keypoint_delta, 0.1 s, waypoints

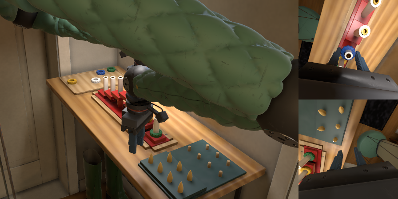R -8 578 803, -1 100 0, -43 -1 -90, 35. L -15 549 1083, -13 98 13, 70 0 71, 44. Base. Camera 684, 2 47 88, 100 -5 0

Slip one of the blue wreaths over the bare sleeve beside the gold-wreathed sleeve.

R500500499501501502502501501 L500534500497500496504501503 B500500500
